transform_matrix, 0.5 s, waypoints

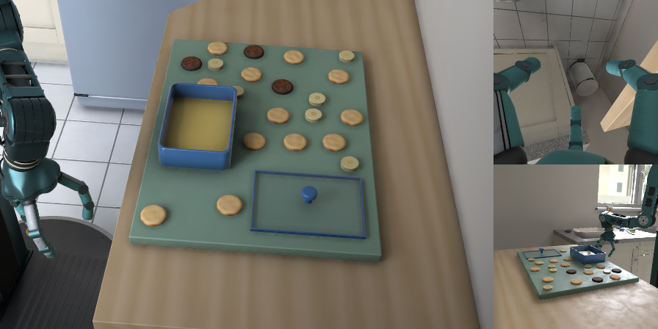R 255 -251 886, 30 -14 -94, 90 -29 33, 98, tips 0 -61 153, 48 27 153, -48 27 153. Base. Camera 663 -942 1829, -8 69 -72, 99 16 4
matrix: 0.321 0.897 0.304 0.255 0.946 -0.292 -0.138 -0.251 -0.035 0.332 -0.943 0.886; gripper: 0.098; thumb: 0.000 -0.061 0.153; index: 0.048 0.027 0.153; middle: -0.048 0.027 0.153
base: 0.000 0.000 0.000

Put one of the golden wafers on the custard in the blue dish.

matrix: 0.606 0.683 0.407 0.248 0.795 -0.530 -0.296 -0.235 0.014 0.503 -0.864 0.920; gripper: 0.060; thumb: 0.000 -0.045 0.153; index: 0.028 0.016 0.136; middle: -0.028 0.016 0.136
